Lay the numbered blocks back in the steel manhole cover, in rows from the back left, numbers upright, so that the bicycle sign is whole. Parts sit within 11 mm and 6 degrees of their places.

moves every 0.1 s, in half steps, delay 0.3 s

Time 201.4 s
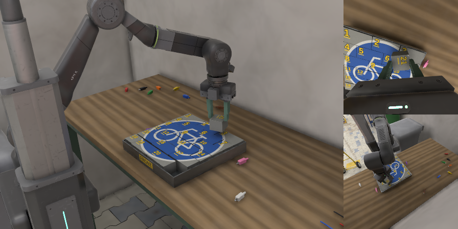C526 R527659540500600500592500461048e444554530

R428498413498438502500
R430500413500438500500
R430504415500440500500
R435506422500446500500
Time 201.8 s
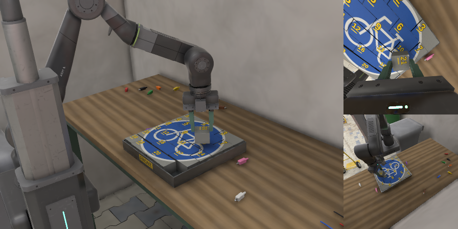C526 R510659518500600500599500512048e434546521

R444508432498452500500
R457506450498464500500
R471504467500476500500
R485502485500488500500
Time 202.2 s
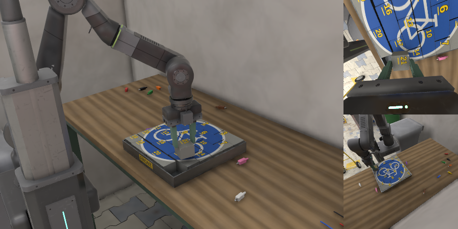C526 R496661501500600500586499551048e427542513

hold
hold
hold
R498506500
